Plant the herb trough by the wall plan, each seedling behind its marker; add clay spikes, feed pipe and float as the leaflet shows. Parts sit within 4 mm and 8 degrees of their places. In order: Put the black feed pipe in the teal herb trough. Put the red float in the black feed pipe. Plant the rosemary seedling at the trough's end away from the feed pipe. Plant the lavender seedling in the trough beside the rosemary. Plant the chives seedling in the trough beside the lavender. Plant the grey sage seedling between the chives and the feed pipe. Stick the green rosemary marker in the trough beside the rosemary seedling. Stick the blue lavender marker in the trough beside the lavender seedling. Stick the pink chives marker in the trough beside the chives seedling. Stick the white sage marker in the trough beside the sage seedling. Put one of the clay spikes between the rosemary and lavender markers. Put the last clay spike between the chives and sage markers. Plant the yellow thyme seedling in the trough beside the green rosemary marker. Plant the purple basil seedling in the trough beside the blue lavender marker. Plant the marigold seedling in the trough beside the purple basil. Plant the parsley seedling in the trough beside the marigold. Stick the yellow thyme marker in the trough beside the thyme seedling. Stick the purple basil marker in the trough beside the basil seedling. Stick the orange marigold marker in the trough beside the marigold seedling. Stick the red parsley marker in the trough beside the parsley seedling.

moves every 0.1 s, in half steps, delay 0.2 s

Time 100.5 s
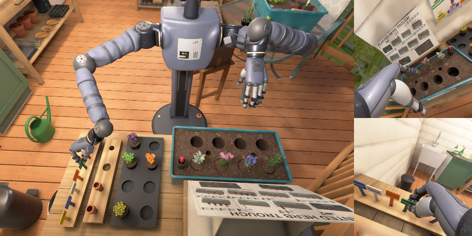C555 R399701328487593466401489507000t515539625i523553626m506553626r490540566l479539559e401636414 L567627369500600500495500600096t515512623i521394624m504394625r487393622l472396602e637608422

R500490500
R500478500r500500497
R500464502r500500497l500500498
R500450502e495474503
R500434500t501512496m500494497r500501497l500500498
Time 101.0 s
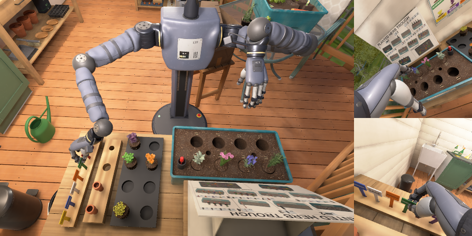C555 R399699328487593466401489507000t515540624i524553625m506553625r490540561l479540555e401635414 L567627369500600500495500600096t515512623i521394624m504394625r487393622l472396602e637608422

R500424500
R500424500
R500430500r499501499l500501499
R500440500
R500454500
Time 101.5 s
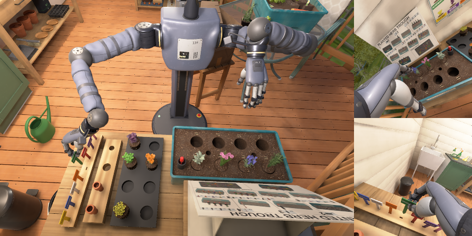C555 R399681328487593466401489507000t515540624i524553625m507553625r490541557l479540552e399629416 L567627369500600500495500600096t515512623i521394624m504394625r487393622l472396602e637608422

R500468500r500502499l500501499
R498480500
R498490500
hold
hold
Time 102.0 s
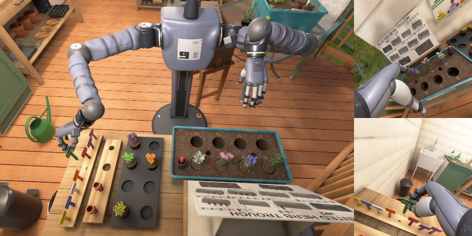C555 R399670328487593466401489507000t515540624i524553625m507553625r490543556l478542551e399625417 L567627369500600500495500600096t515512623i521394624m504394625r487393622l472396602e637608422

hold
B501500504
B503500516
B505500533
R507500497 L506502499 B507500549
B509501560
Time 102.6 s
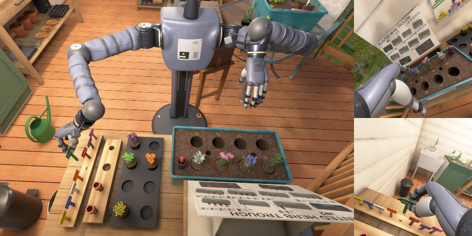C555 R401669325488593466401489506000t515540624i524553625m507553625r490543556l478542551e400625414 L569627370500600500493500600096t515512623i521394624m504394625r487393622l472396602e638608424

R508498497 L506500501 B511501566
B511501567
B510501563
R498500502 B509500554
B507500541
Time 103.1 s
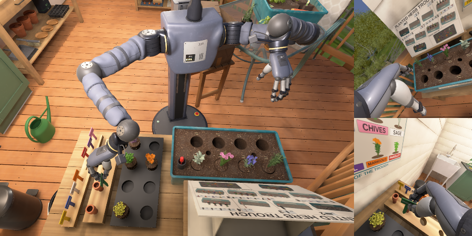C555 R442669298496593464402489484000t515540624i524553625m507553625r490543556l478542551e421625384 L596627379500600500471500596096t515512623i521394624m504394625r487393622l472396602e650608447

R496500502 B504500525
R494500501 L496500499 B502500510
R491500503 L494498499
hold
hold
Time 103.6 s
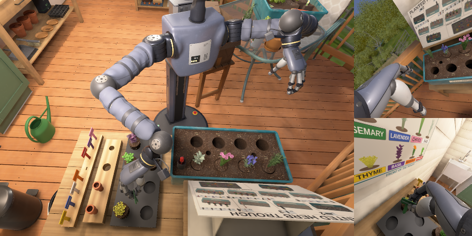C555 R468669287500593464405489471000t515540624i524553625m507553625r490543556l478542551e436625369 L610627387500600500459500591096t515512623i521394624m504394625r487393622l472396602e655608462

hold
R502486500t502512495
R500472500
R500448502
R504426503500498500500
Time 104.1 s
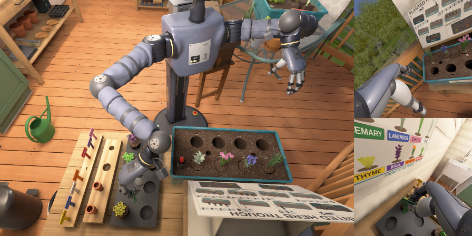C555 R467669287501593464405489471000t515540624i524553625m507553625r490543556l478542551e435625369 L610627387500600500459500591096t515512623i521394624m504394625r487393622l472396602e655608461

R513414504500492500500
R521412507500488502500e504468503
R529420511498486502500e506464503
R536428514498486502500
R548436518500484502500
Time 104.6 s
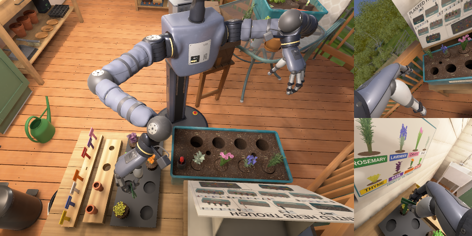C555 R470649288502593464407489466000t516540624i524553625m507553625r490543556l478542551e435619370 L609627386500600500459500591096t515512623i521394624m504394625r487393622l472396602e655608461

R562444520498482502500
R571454524498482502500
R577466527498482502500
R586478530498480500500e532482489
R596486534498478500500e536482488
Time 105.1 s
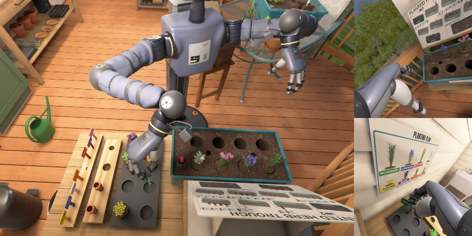C555 R484633293506592463413487452000t516540624i524553625m507553625r490543556l478542551e440612369 L609627387500600500459500591096t515512623i521394624m504394625r487393622l472396602e655608461

R600494534498478502500e541486486
R602500535500476502500e547490485
R604504535500476502500e549492486
R603504537498476502500e553492486
R603502537498478502500e555492489
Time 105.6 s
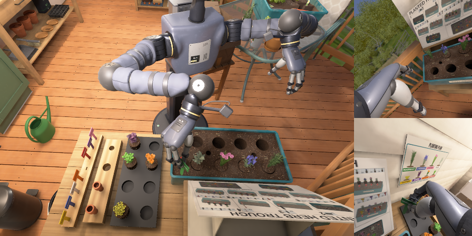C555 R510629302513592463425485436000t516540624i524553625m507553625r490543556l478542551e451608365 L609627387500600500459500591096t515512623i521394624m504394625r487393622l472396602e655608461

R603502537498478502500e560492490
R604502535498476500500e562492492
R604502535498476500500e564494494
R604502535498476502500e567496497
R604502535498476502500e569496499
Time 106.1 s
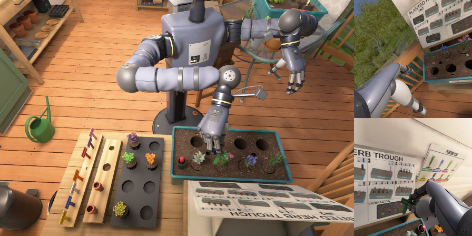C555 R539630312519591464441482421000t516540624i524553625m507553625r490543556l478542551e467606362 L609627387500600500459500591096t515512623i521394624m504394625r487393622l472396602e655608461

R603504537498478502500e570496503
R601504537498478500500e570494507
R602506535498476500500
R600508534498476502500
R590518533498478502500
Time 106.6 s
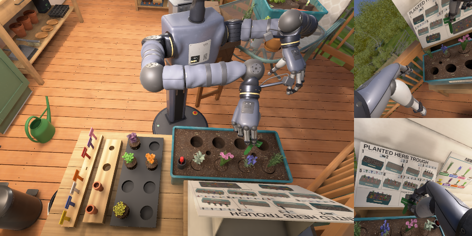C555 R568631322525591468460480411000t516540624i524553625m507553625r490543556l478542551e486604363 L609627387500600500459500591096t515512623i521394624m504394625r487393622l472396602e655608461

R582526530498482500500
R573536524498482500500e547516510
R565544523498482500500e539518508
R556556519498482500500e532524505
R548564516498484500500e526532502
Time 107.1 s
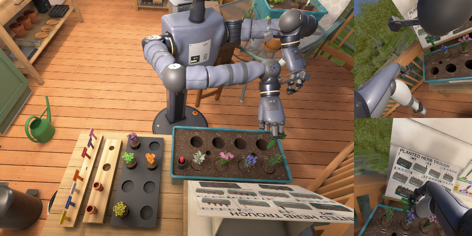C555 R593637330530591472478478405000t516540624i524553625m507553625r490543556l478542551e503608366 L609627387500600500459500591096t515512623i521394624m504394625r487393622l472396602e655608461

R535572512498488500500
R523576510498490500500
R513570506500492500500
R506558503500496500500
R502540500
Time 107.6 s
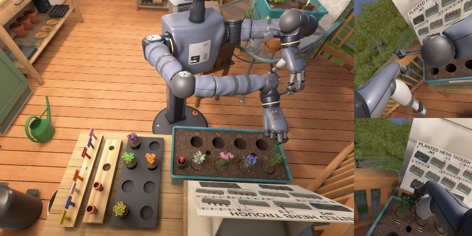C555 R605655334533591474491476403000t516540624i524553625m507553625r490543556l478542551e510617366 L609627387500600500459500591096t515512623i521394624m504394625r487393622l472396602e655608461

R500524500
R500510500
hold
hold
hold
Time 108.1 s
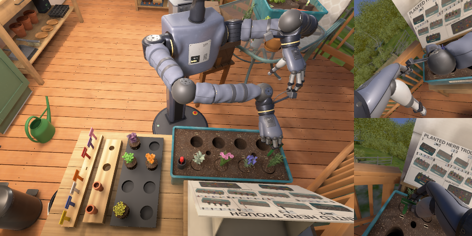C555 R606665334533591475493476403000t516540624i524553625m507553625r490543556l478542551e510623365 L609627387500600500459500591096t515512623i521394624m504394625r487393622l472396602e655608461

hold
R500508502e500498500
R499516504498498498500e498504498
R499518504e498508498
R497518504500500500500e500506500
R500514500
R500508498
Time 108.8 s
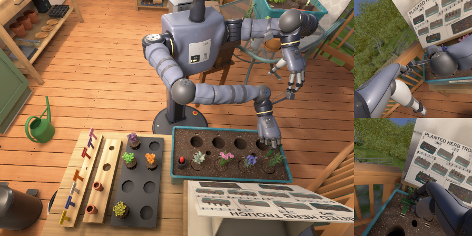C555 R606668335534590475493475403000t516540624i524553625m507553625r490543556l478542551e510623365 L609627387500600500459500591096t515512623i521394624m504394625r487393622l472396602e655608461

R500506498
R498506498
R498506498
R498506498
R500504500
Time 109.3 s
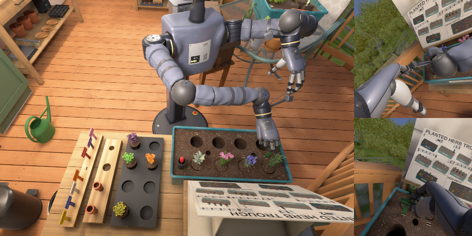C555 R606670335534591475493476403000t516540624i524553625m507553625r490543556l478542551e510625365 L609627387500600500459500591096t515512623i521394624m504394625r487393622l472396602e655608461

R500502500
hold
hold
R500506498
R501514496
R499524494498502500500
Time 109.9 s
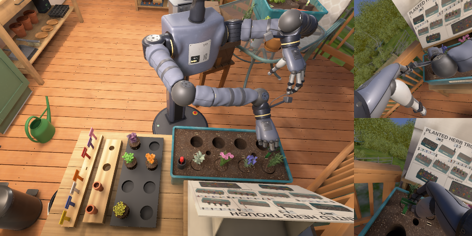C555 R605671334534591475493476403000t516540624i524553625m507553625r490543556l478542551e510625365 L609627387500600500459500591096t515512623i521394624m504394625r487393622l472396602e655608461

R499530492496502499500
R499534492492502501500
R499534494492504501500
R498532498494504501500
R500526498494502499500e508508503
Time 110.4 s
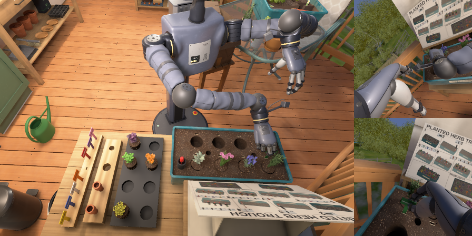C555 R605678332534590471492472404000t516540624i524554625m507553625r490543556l478542551e511629365 L609627387500600500459500591096t515512623i521394624m504394625r487393622l472396602e655608461

R500520498
R500512498
R498506500t501511496i498493497m499494497
hold
hold
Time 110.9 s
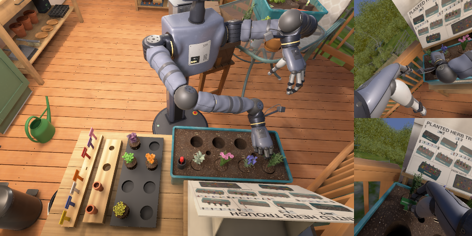C555 R606684332533588467490469406000t516540624i524554625m507553625r490543556l478542551e513632366 L609627387500600500459500591096t515512623i521394624m504394625r487393622l472396602e654608461

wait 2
Rt501508498i499495498m499495498
Rt500503499i500498499m500498499
Rt500499500i500501500m500501500
Rt500498500i500502500m500502500
Rt500497500i500503500m500503500
Rt500496500i500504500m500504500
Rt500494500i500505500m500507500r500498504l500498504
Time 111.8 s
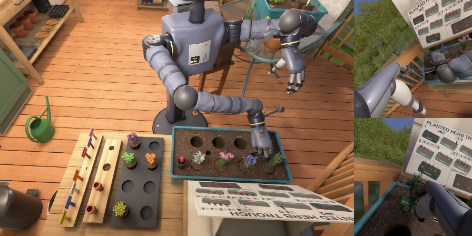C555 R605685332533588467490469405001t516539624i524555625m506554626r490543556l478542551e513633366 L609627387500600500459500591096t515512623i521394624m504394625r487393622l472396602e654608461

Rt500496500m500505500r500499503l500499503
Rr500498507l501498506
Rr500500504l501500503
R500498500r500500504l500500503
R493486503r500500502l500500502
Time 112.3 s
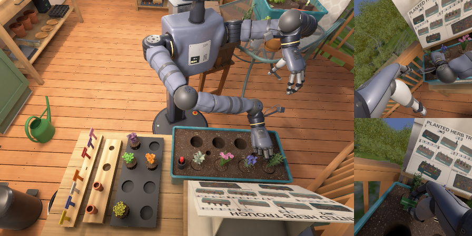C555 R605685332533588467490469406013t516533624i524560625m506561626r490542559l478540554e513633366 L609627387500600500459500591096t515512623i521394624m504394625r487393622l472396602e654608461

R487468504r500500502
R483446505
R481428503500502500500r500500501l501500501
R478418500500504500500r500499501e483448495
R472412496500506500500
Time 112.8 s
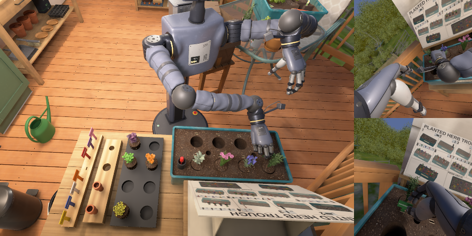C555 R603678332534588467490469406013t516533624i524561625m506561626r490541564l478540558e510629365 L609627386500600500459500591096t515512623i521394624m504394625r487393622l472396602e654608461

R455416491502510500500r500499501l500499501
R434430485502516498500
R418448483501518496500e441472486
R408468481501520496500e433478487
R396484477503522496500e427486488
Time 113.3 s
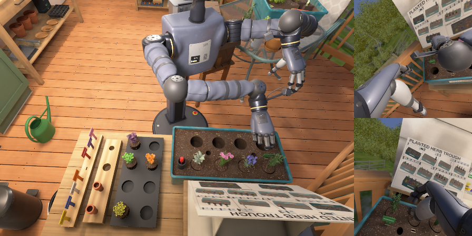C555 R592656331531588465482469407013t516533624i524561625m506561626r490540566l479539560e501617363 L610627387500600500459500591096t515512623i521394624m504394625r487393622l472396602e655608461

R389496474502526498500
R383504473502526498500
R381512475503526496500e412506496
R377514474501528496500e415510500
R377512474501528496500e412510506
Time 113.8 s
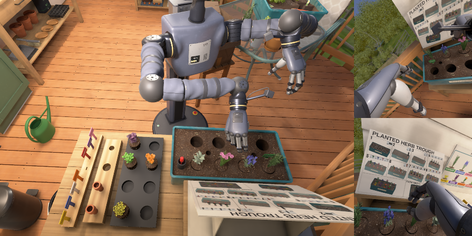C555 R563652324526588460462471412013t516533624i524561625m506561626r490540566l479539560e480615359 L609627387500600500459500591096t515512623i521394624m504394625r487393622l472396602e655608461

R379514472503526496500e415514511
R381514473503526496500e414512516
R381514475502528498500e416512521
R379512474502528498500e419514525
R381512475501528496500e420514530
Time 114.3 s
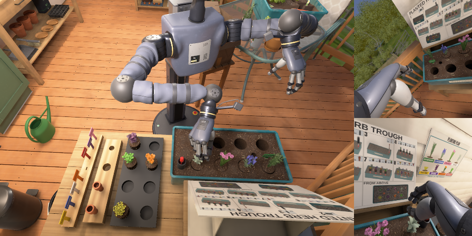C555 R530656317520587455440475424013t516533624i524561625m506561626r490540566l479539560e455618362 L609627387500600500459500591096t515512623i521394624m504394625r487393622l472396602e655608461

R381512473501526496500e428514533
R381512473501526496500e429512537
R379512472501526496500
R381512475503528496500
R381512475503528496500
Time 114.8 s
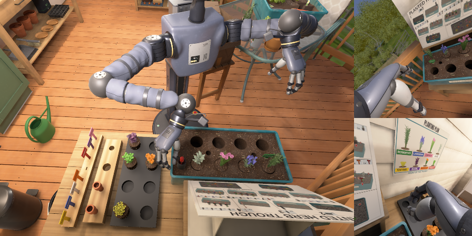C555 R496659309511587453422478442013t516533624i524561625m506561626r490540566l479539560e434622370 L609627387500600500459500591096t515512623i521394624m504394625r487393622l472396602e655608461

R381512473500526498500
R379514472500526498500e457508538
R379512474501528496500e464502535
R381512475501528496500
R381512473501526496500
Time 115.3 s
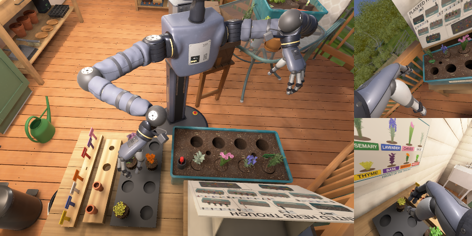C555 R463663302502588452409482463013t516533624i524561625m506561626r490540566l479539560e420626381 L609627387500600500459500591096t515512623i521394624m504394625r487393622l472396602e655608461

R381512473501526496500
R381516473501526496500
R381520473500526498500
R386528475502526498500
R394536477501524496500e507502493
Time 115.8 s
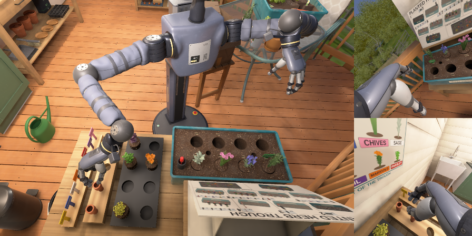C555 R429667294494589454402487487013t516533624i524561625m506561626r490540566l479539560e413628388 L609627387500600500459500591096t515512623i521394624m504394625r487393622l472396602e655608461

R408550479500520498500e510502489
R424560482500514500500
R449566488500508500500
R473562494
R490546496498502500500
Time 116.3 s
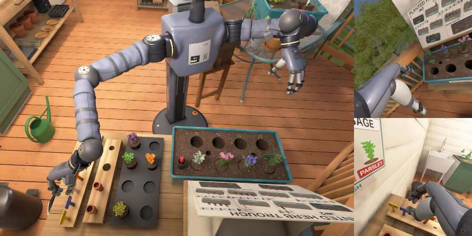C555 R402678289487590457401489507013t516533624i524561625m506561626r490540566l479539560e415630386 L609627387500600500459500591096t515512623i521394624m504394625r487393622l472396602e655608461

R498530500
R502514498500500500500
R502504498
hold
R500500502
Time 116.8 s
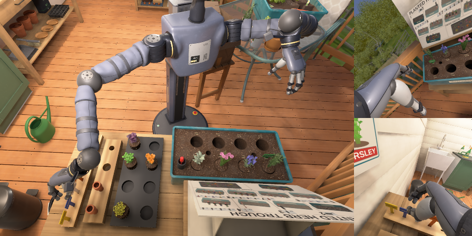C555 R397689287486589457401489509013t516533624i524561625m506561626r490540566l479539560e417632384 L609627387500600500459500591096t515512623i521394624m504394625r487393622l472396602e655608461

hold
hold
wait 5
R502512498
R502526498
R500540498500502500500
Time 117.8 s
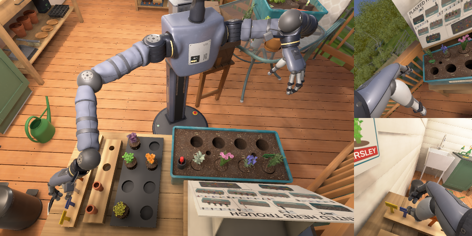C555 R398690287487589457401489509013t516533624i524561625m506561626r490540566l479539560e417632384 L609627387500600500459500591096t515512623i521394624m504394625r487393622l472396602e655608461

R498548500
R498540502
R498524502
R500510500
hold
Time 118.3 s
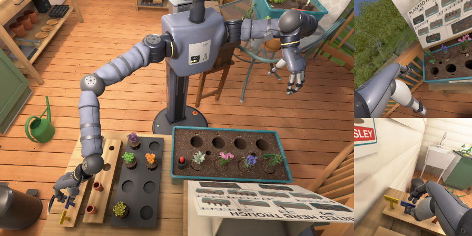C555 R397700287486589457401489509013t516533624i524561625m506561626r490540566l479539560e419635382 L609627386500600500459500591096t515512623i521394624m504394625r487393622l472396602e655608461

hold
Rt499503500i500496500m500495499
Ri500495500m500494499
Rt500503501i500495500m500495500
Rt500503500i500495500m500496500
Rt500504500i500495500m500496500
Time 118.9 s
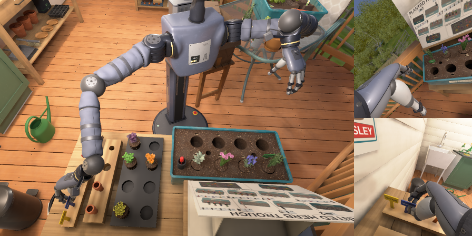C555 R397701287486589457401489509008t515535624i524558625m506557625r490540566l479539560e419636381 L609627386500600500459500591096t515512623i521394624m504394625r487393622l472396602e655608461

Rt500505500i500495500m500495500
hold
Rt500504499i499498499m500499499
Rt501509496i498496497m499497497r500500498l501501498
Rt501513494i498494497m499495496r500500497
